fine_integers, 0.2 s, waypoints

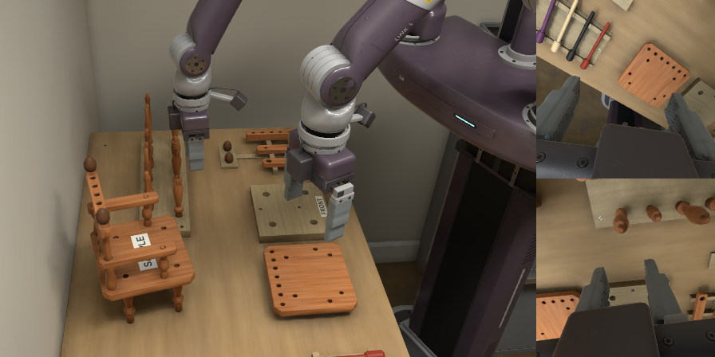R 501 -267 169, -2 0 -100, -34 -94 0, 40. L 495 106 308, 0 0 -100, 0 -100 0, 94. Base. Camera 970 667 925, -45 -65 -61, -84 53 6
50146,-26714,16873,-30946,5380,370,4024,49471,10569,30819,-31406,0,0,9400,0,0,0

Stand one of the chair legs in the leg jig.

53057,-27527,14541,-30786,6327,7,4024,49492,10558,30802,-31412,0,15,9400,7,-2,6
